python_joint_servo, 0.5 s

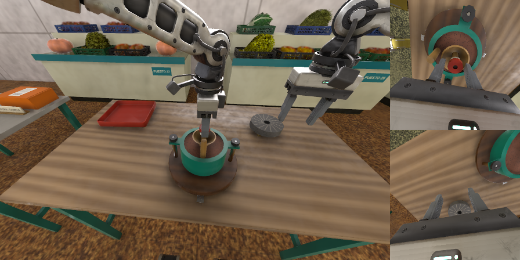R joints 134 50 -123 102 -63 87 -126, 426 -251 231, 0 0 -100, 18 98 0, 60. L joints 132 1 -130 87 -39 64 148, 431 -7 181, 0 0 -100, 100 1 0, 45. Torso joints 377. Base. Head 3 41. Camera 124 5 438, 75 5 -66, 6 -100 0
right.servo_j([2.337, 0.867, -2.153, 1.785, -1.103, 1.516, -2.202])
right.gripper.move(0.060)
left.servo_j([2.311, 0.012, -2.277, 1.518, -0.682, 1.120, 2.588])
left.gripper.move(0.045)
torso.move(0.377)
base.move(0.000, 0.000, 0.000)
head.move(0.061, 0.719)

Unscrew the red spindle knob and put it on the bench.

left.servo_j([2.174, 0.110, -2.086, 1.521, -0.908, 1.242, 1.661])
